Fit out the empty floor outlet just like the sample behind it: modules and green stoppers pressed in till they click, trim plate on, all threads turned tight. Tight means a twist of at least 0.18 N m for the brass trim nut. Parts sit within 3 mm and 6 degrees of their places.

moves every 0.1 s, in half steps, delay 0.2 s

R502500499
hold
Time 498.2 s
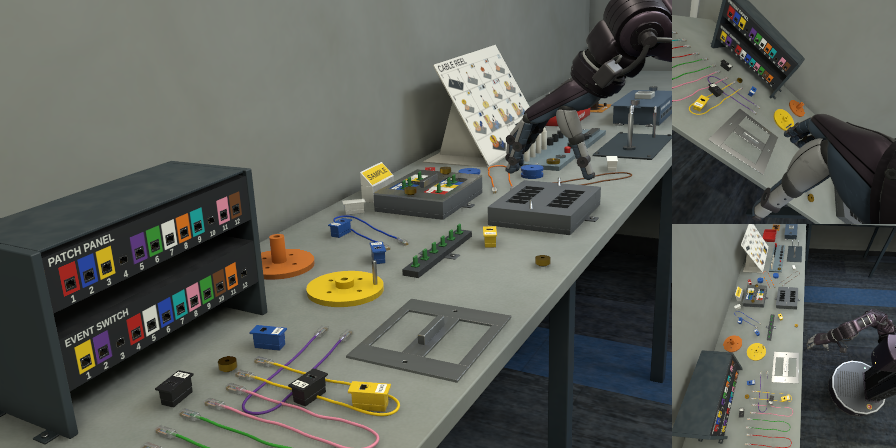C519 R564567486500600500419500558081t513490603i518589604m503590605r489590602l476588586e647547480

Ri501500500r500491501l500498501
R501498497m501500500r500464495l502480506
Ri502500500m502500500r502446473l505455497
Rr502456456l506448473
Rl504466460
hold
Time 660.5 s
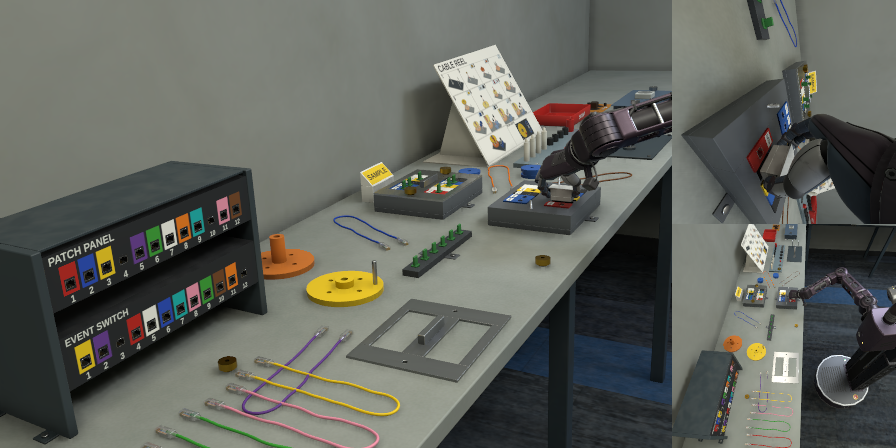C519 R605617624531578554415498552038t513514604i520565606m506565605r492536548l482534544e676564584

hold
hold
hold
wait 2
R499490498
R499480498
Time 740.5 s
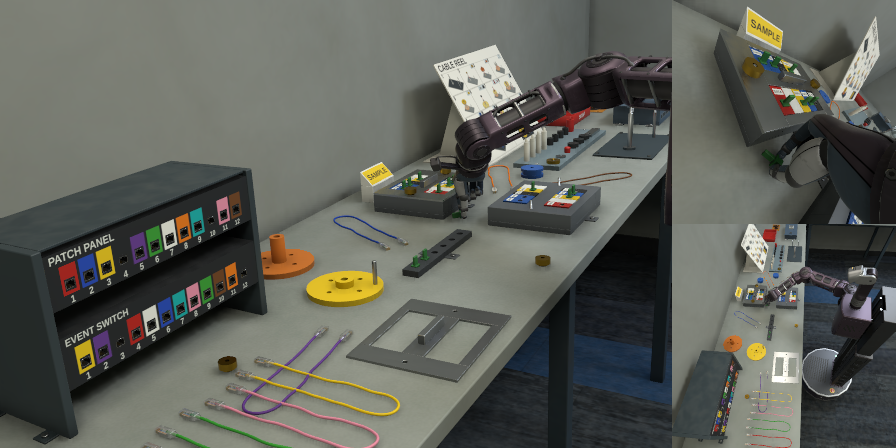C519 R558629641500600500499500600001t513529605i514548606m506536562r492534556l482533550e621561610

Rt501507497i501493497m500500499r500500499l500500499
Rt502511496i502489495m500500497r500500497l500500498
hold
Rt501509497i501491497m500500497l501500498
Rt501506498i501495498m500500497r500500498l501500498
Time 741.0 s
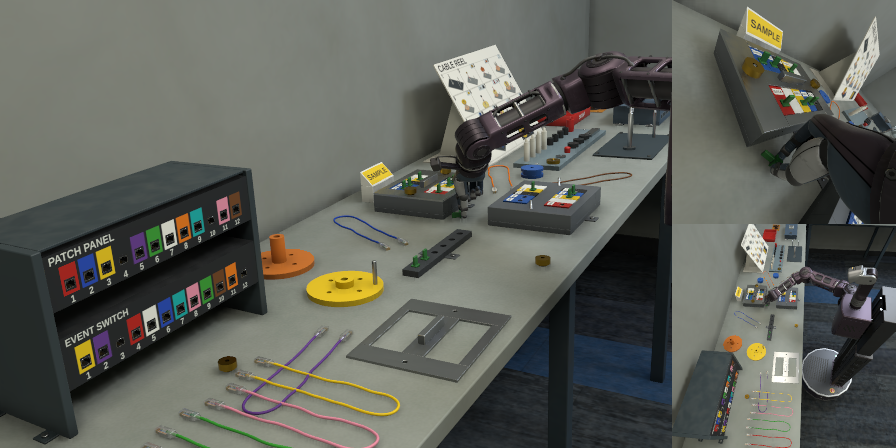C519 R558629641500600500499500600000t512531604i514546605m506537561r492534554l482533549e621561610

Rr500500498l500500498
Ri501495498m500500498r500500498
Rr500501498l500501499
hold
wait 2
R501484497
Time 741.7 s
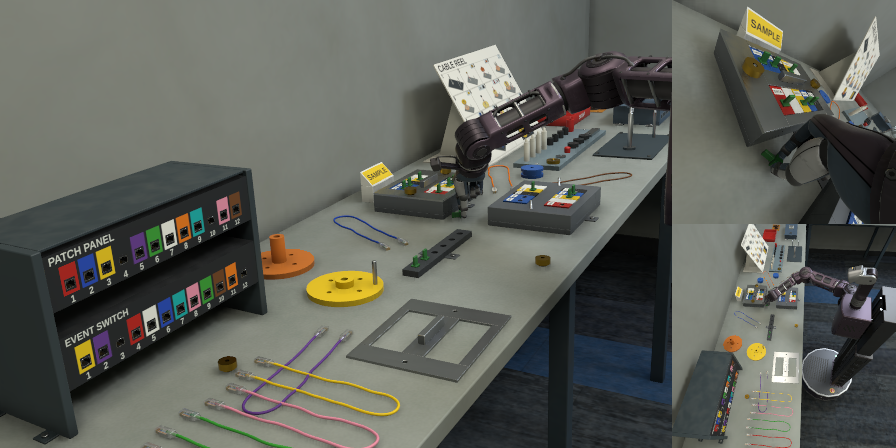C519 R558629641500600500499500600000t513531604i514547605m506537556r492535550l482534545e621561610

R501462497
R501432497e508450503
R500408496500496500500
R502414487500482500500
R509450475500462500500
R513484468500446500500
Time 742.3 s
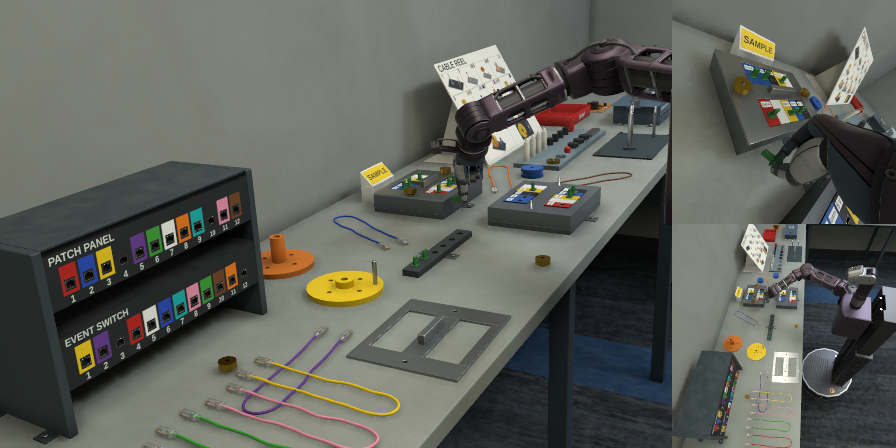C519 R558618641500600500498500600000t513531604i514547605m506537556r492535550l482534545e623553610

R515498465500438500500
R515500463500436500500
R515500463500438500500i501493498e555496514
R513498464500438500500t501505499i501494499e549494511
R514498466497438499500e548496509
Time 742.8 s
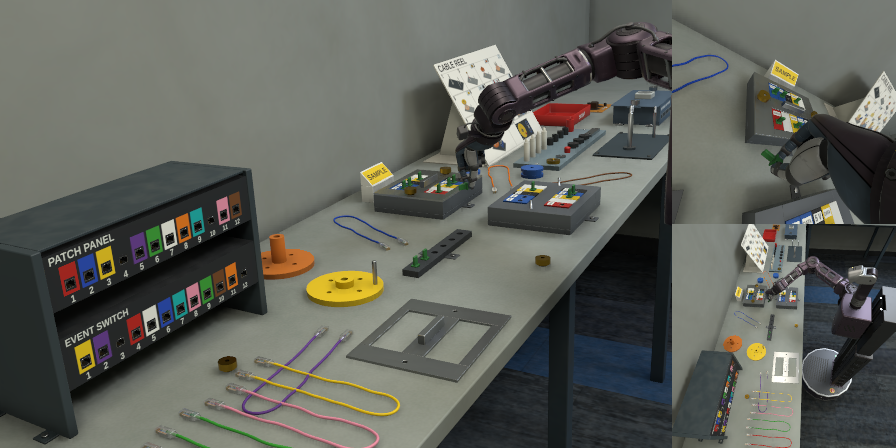C519 R560612634500600500457500590000t513531604i514547605m506537556r492535550l482534545e636549615

R515498465497438499500i501494498e547498507
R515500465500438500500e541500506
R515500465500438500500
R513498464500438500500
R513498464498438501500t502507498i501494498
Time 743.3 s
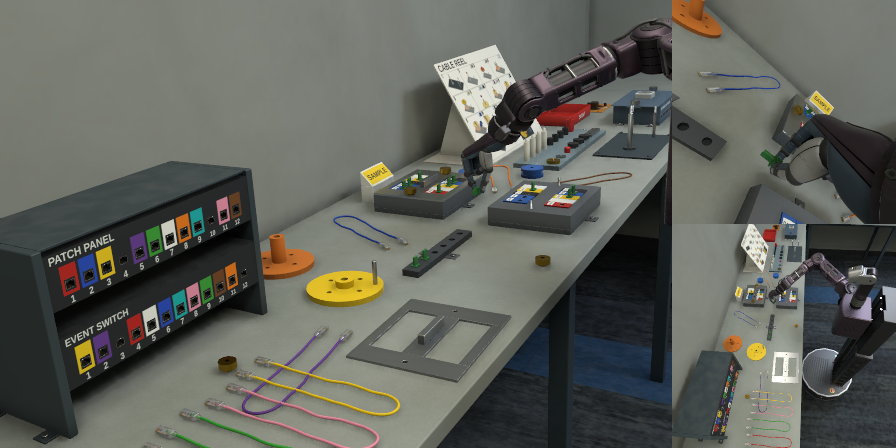C519 R564612626500600500418500557000t513531605i514546606m506537556r492535550l482534545e648548617

R515498463498438501500t501506498i500495498
R515500465500438500500t501507498
R515500465500436500500t501508497i501493497m500501499l500500499
R513498464500436500500t501506498i501494498r499501499
R513498464500436500500t501505498
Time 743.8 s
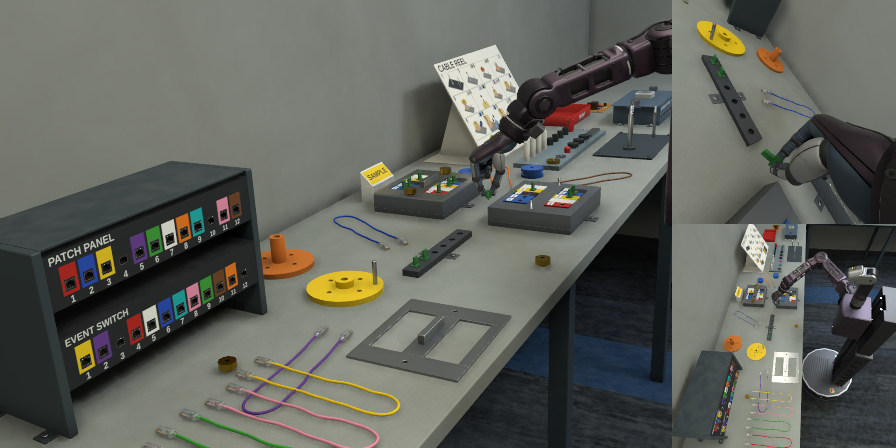C519 R567612618500600500400500508000t513531605i513547605m506537556r492535550l482534545e654548617

R515500463500436500500
R515500463500436500500l500500501e494518501
R515500463500436500500r500499501
R513498464500436500500
R514498466500438500500
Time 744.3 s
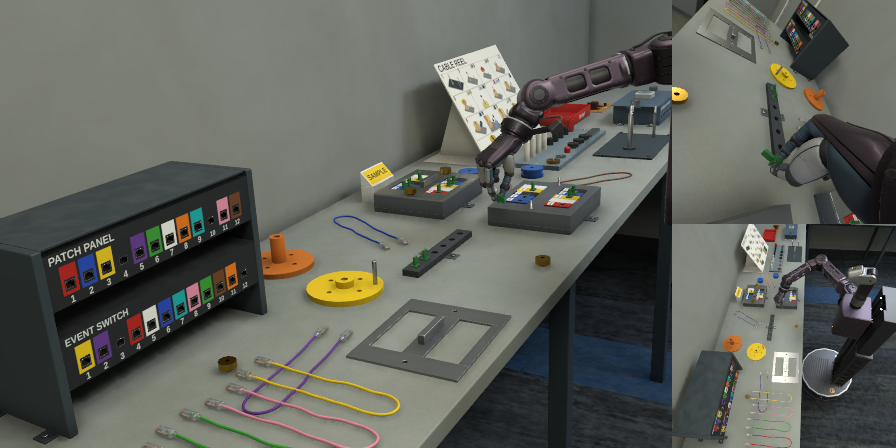C519 R571612610500600500410500457000t513531604i514546605m506538556r491536549l482534545e655554618

R514500466500438500500
R514500466500438500500
R515500463500436500500
R515502463500436500500
R513508464500438500500e460494496
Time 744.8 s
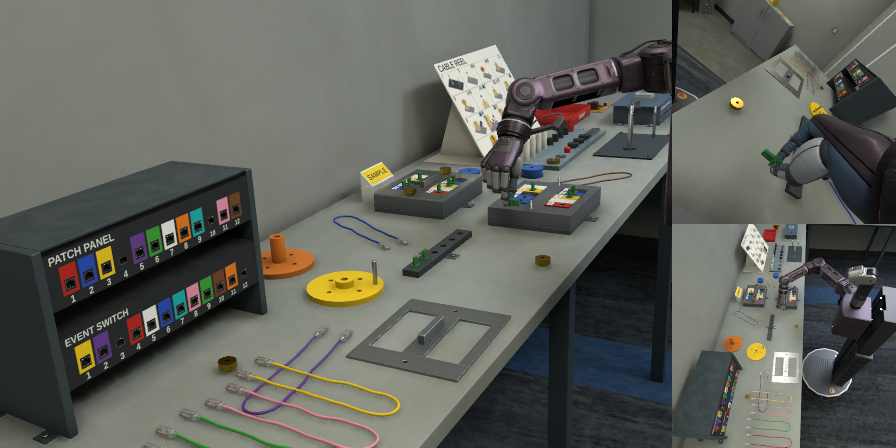C519 R574612602500600500444500417000t513531604i514546605m506538556r491535550l482534545e649558618

R512528467500442500500e461496494
R513554468500448500500e455504492
R510568477500462500500e467518493
R505564488502478499500e474522493
R502546495e487522496
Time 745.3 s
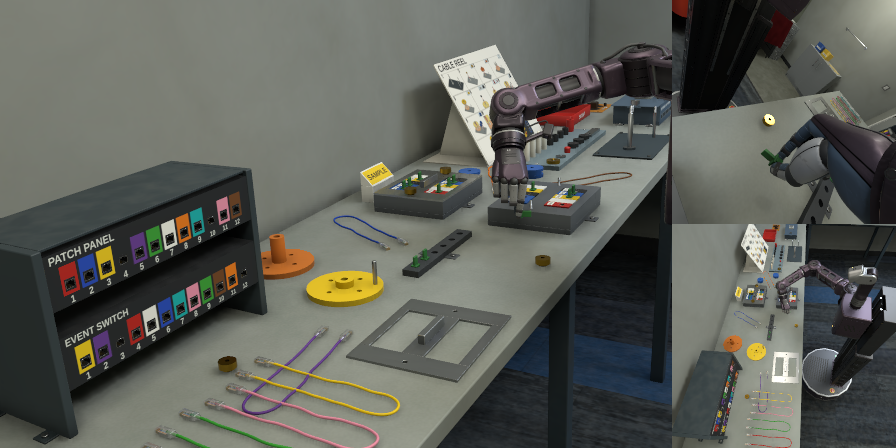C519 R577618594500600500491500400000t513531604i514546605m506538556r491535550l482534545e640559616

R501522497e495512498
hold
hold
hold
R497504499493496508500
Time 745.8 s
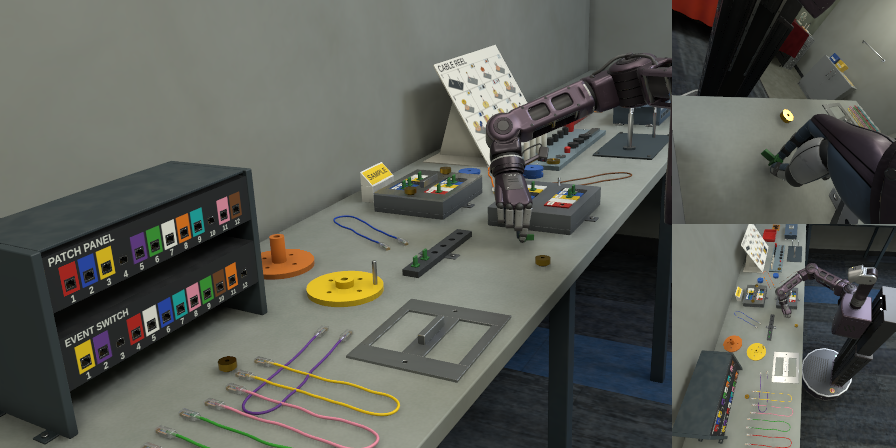C519 R578627592500600500501500400000t513531604i514546605m506538556r491535550l482534545e637563615

R497508499487494514500
R500510500489494513500
R500508500
R499504498
hold
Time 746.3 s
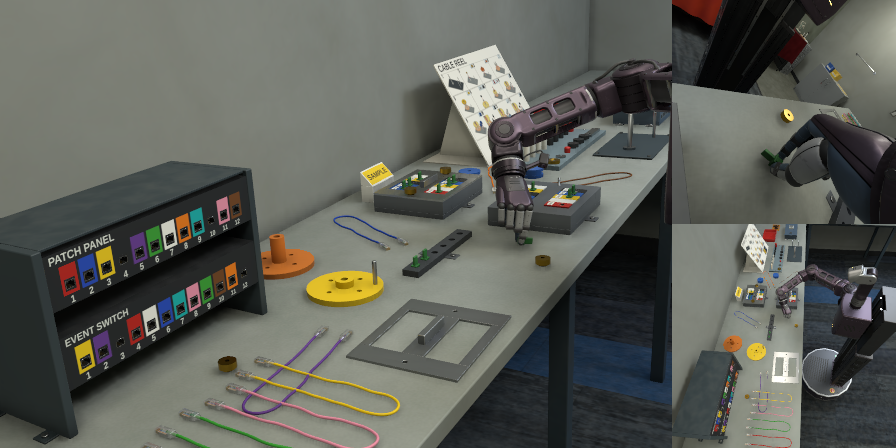C519 R577629592493600494504494400000t513531604i514546605m506538556r491535550l482534545e638565615

R501500497
R501500497
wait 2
Rt500503499i500497499
Rt501500500i500499500
Rt500498500i500502500
Rt500496500i499504500
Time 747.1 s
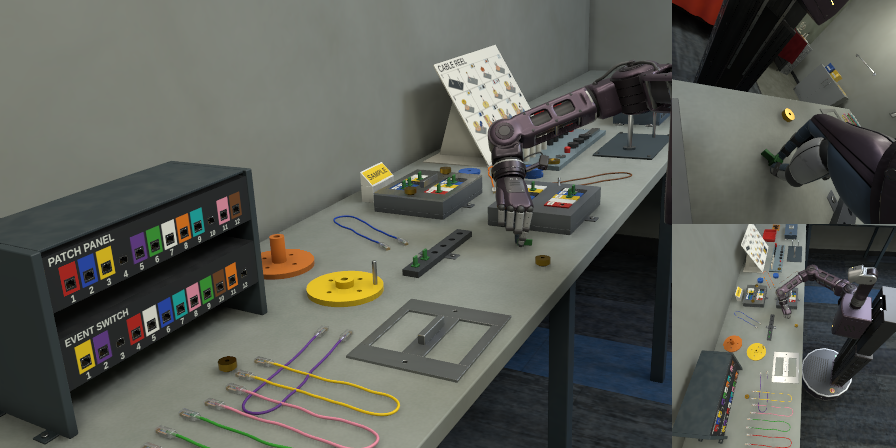C519 R577629592493600494505494400000t513530604i514546605m506538556r491535550l482534545e638566615

Rt500489500i499512500m500500502r500500501l500500501
Rt500487500i499514500m500499503r500499502l500499502
Rt500491500m500499503r500499504l501499502
Rm500499504l501499503
Rm500500504
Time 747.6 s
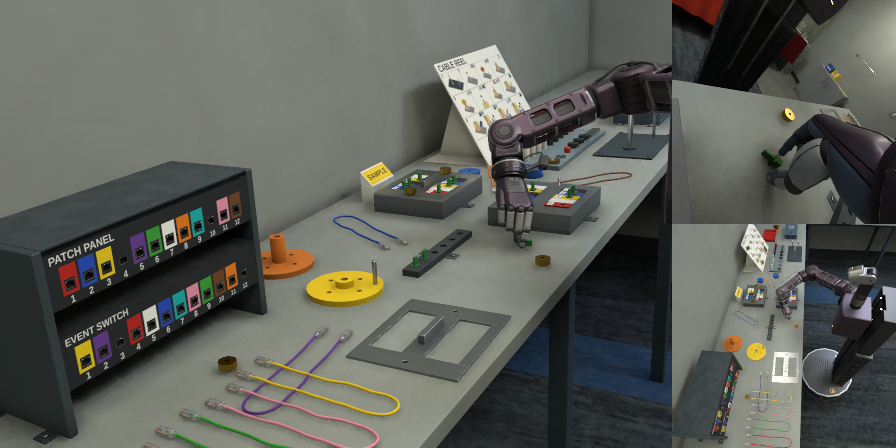C519 R577629592493600494505494400016t513519604i513559606m506537558r491534552l482533547e638566615

Rr500500502
Rl500500501
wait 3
R501494497
R501482497
R501466497
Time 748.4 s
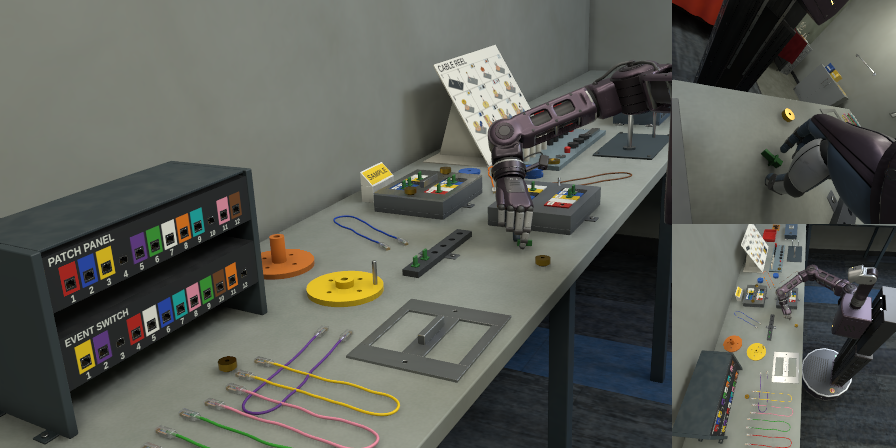C519 R577629592493600494505494400020t513517604i512562605m506537562r491534555l482533550e638566615

R502452499
R502446499e506470503
R500452500e504470503
R501466497
hold
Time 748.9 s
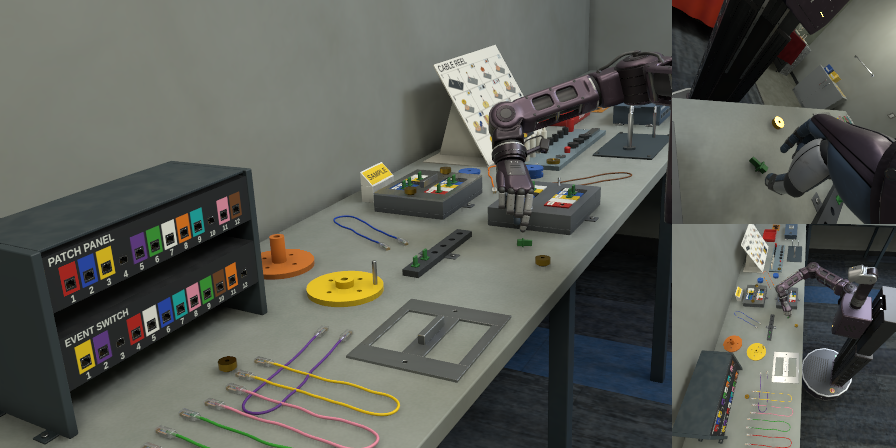C519 R577620593493600494505494400020t513517604i512562605m506537562r491534555l482533550e640562616

hold
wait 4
R498500496
hold
hold
hold
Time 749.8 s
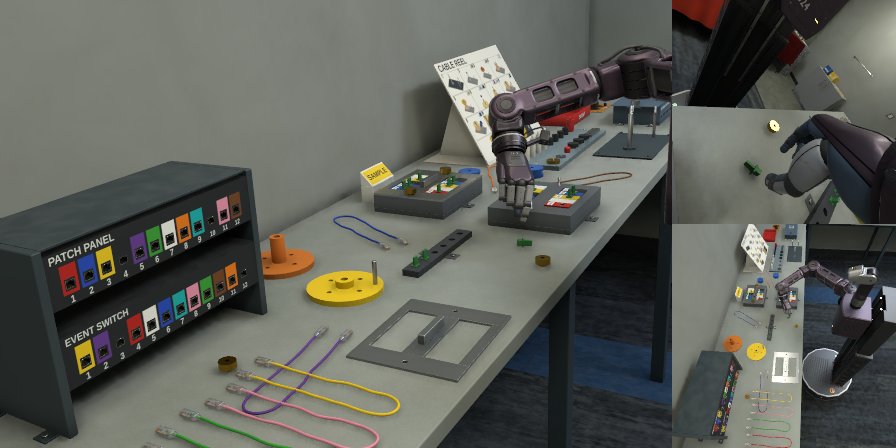C519 R577617593493600494505494400020t513517604i512562605m506537562r491534555l482533550e640559616

R501488497t500505500i500495500
R501476497i501495499
R501470497i500496500
R501474497t500503499i501496499e499472498
R501484497t500499500i500501500e497476499
Rt500504499i500497499e497486499
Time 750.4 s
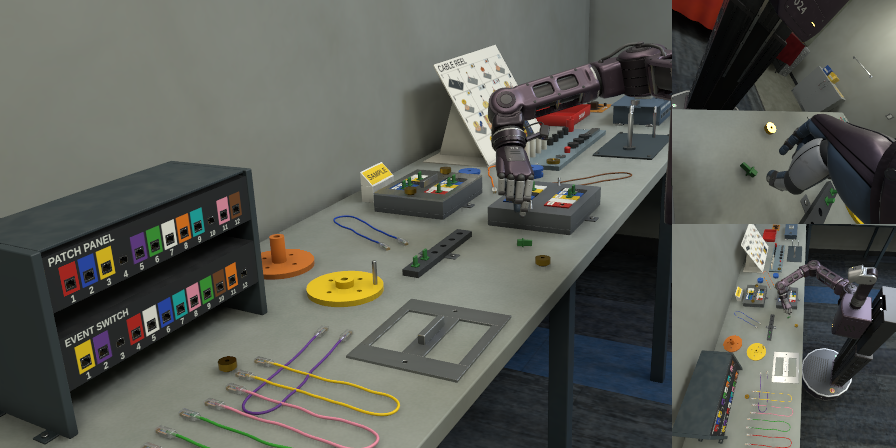C519 R577614592493600494504494400013t513521604i513558605m506537562r491534555l482533550e640558616

Rt500508499i500493499m500500498r500500498l500501498
Rt500511498i501490498m500500497l501500498
Rt500497501i500503501m499500501r500500501l500500501
Rm499500502r500500501l500500501 B498503500
B494511500
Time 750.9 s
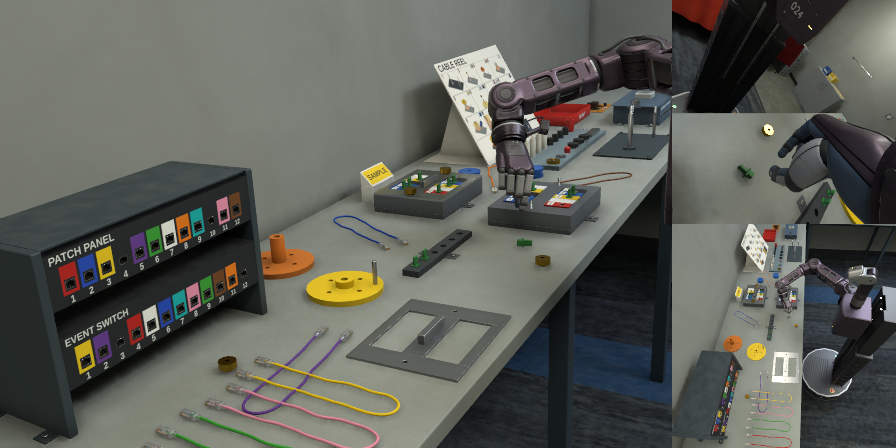C519 R577612592493600494505494400003t513529603i513551604m506537560r491534554l482533548e640555616

Rl500500501 B487524499
B480536499
B474545499
B471551499
B470554499
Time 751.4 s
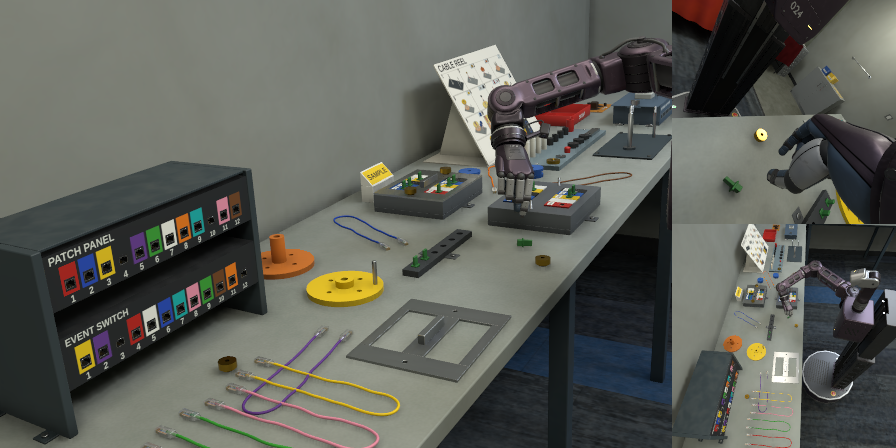C519 R575612583493600493504494400012t513522604i513557605m505537562r492534555l482533550e638555606

B469555499
B471551499
B475544499
B480536499
B486525500
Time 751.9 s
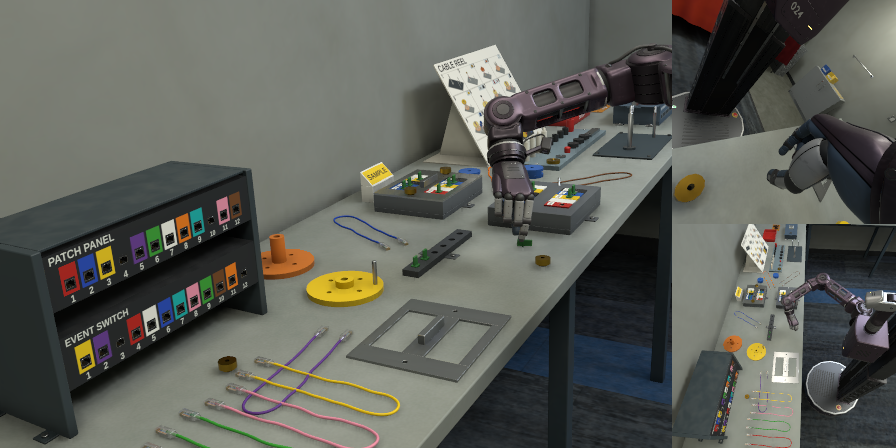C519 R568612552493600494504494400012t513522604i513557605m505537562r492534555l482533550e631555576

B493513500
hold
hold
hold
hold
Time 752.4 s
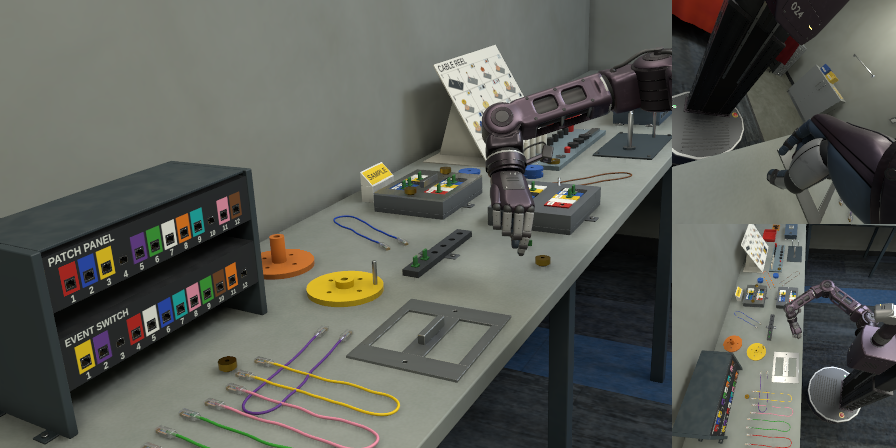C519 R565612539493600494504494400012t513522604i513557605m505537562r492534555l482533550e628555563

hold
R501498502501512497500
R505500513501528493500
R509500525501544488500
R509498529500556487500
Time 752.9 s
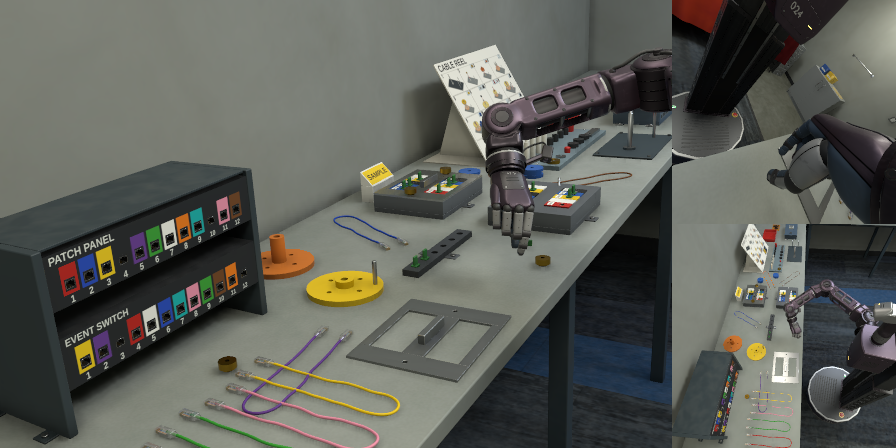C519 R565612540494600494502494400012t513522604i513557605m505537562r492534555l482533550e629555563

R509498534497564486500e541492506
R511498537496570484500e543490505
R511500539493570483500e547490503
R511500539492572484500e548494502
R511498539489572488500e546492501
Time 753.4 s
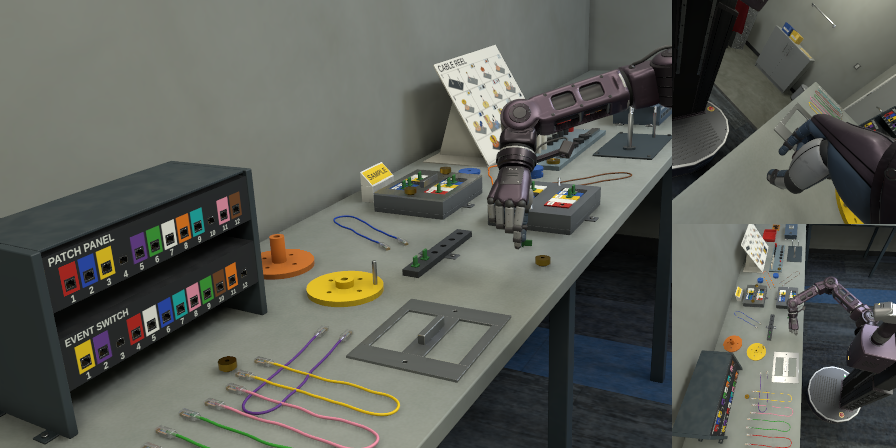C519 R568612548502600493456495410012t513522604i513557605m505537562r492534555l482533550e638553564

R512498541489572488500
R512500541487570489500
R513500538485570490500
R514500540483572493500
R514498540484572495500
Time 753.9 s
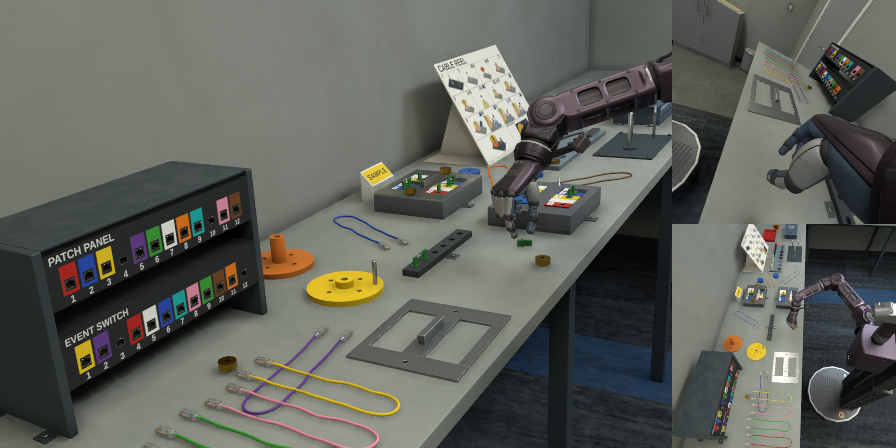C519 R571612558506598481412496452012t513522604i513557605m505537562r492534555l482533550e649552564

R514500540483572498500
R514500540483572498500
R516500539482570500500e551508489
R516500539484570504500e546512489
R515500537485572506500e550514487
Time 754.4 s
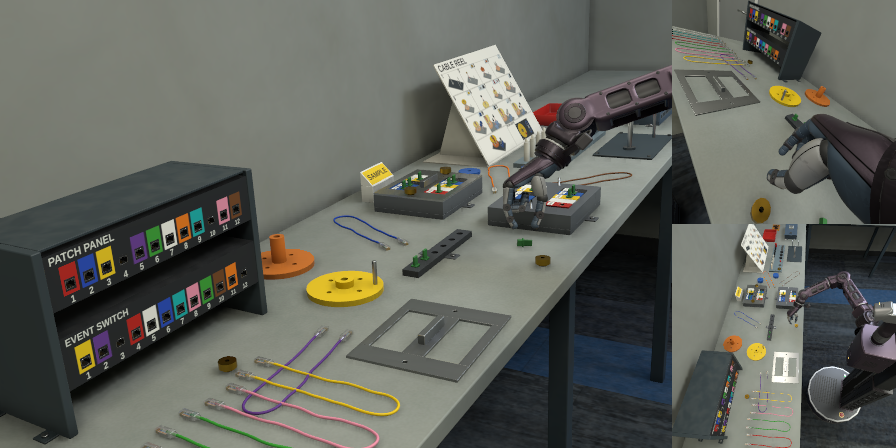C519 R574612568493594466401497512012t513522604i513557605m505537562r492534555l482533550e660551562

R515500537483572507500e541512488
R515500537484574508500e541514488
R517502536485574510500
R516498535489572513500
R516502535490572515500
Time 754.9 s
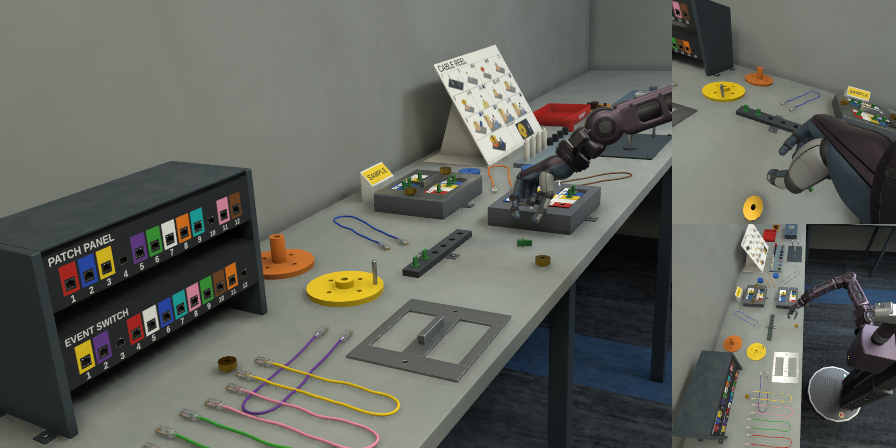C519 R577612578468588465425499566012t513522604i513557605m505537562r492534555l482533550e671554560

R515504537492574515500
R514512536495574516500
R512528532498568517500
R509544527499558516500
R505552518499538512500
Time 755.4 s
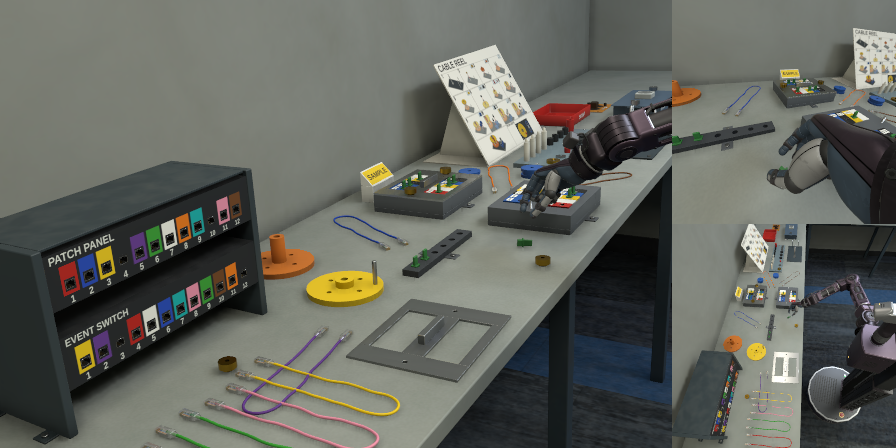C519 R581613587442580485475500597012t513522604i513557605m505537562r492534555l482533550e675559558

R502548508
R500532500
hold
hold
hold
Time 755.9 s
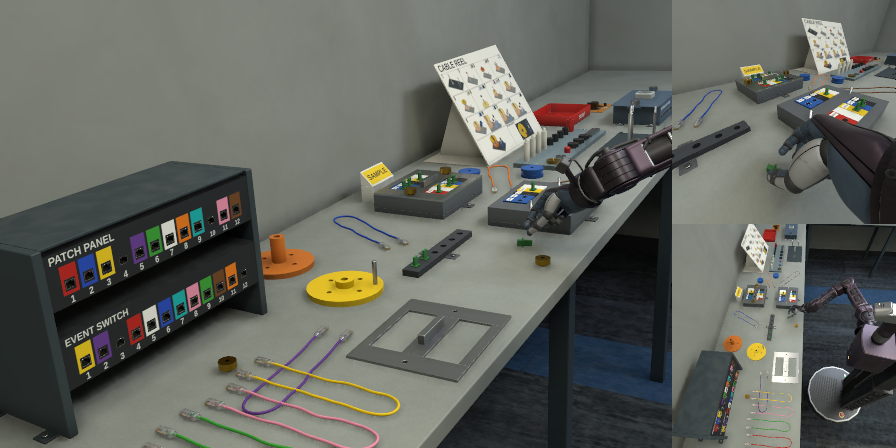C519 R582624592434575502503500600012t513522604i513557605m505537562r492534555l482533550e672565559

hold
hold
R500498500
R501498502500502500500
hold
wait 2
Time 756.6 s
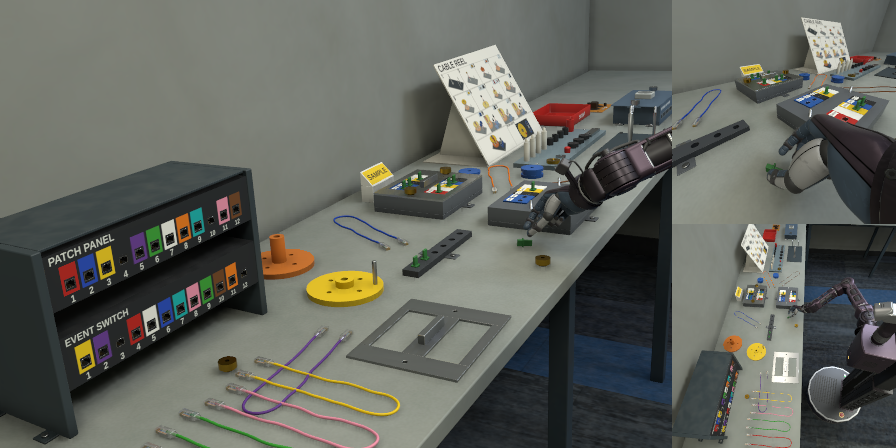C519 R582624592434575502503500600012t513522604i513557605m505537562r492534555l482533550e672565559

R499514498499500503500t500506500i500496500
R500528500498500505500
R500534500i500495500e492510502
R500528500t500505500i500495500e490506503
R498516496501500502500t500504500i500495500
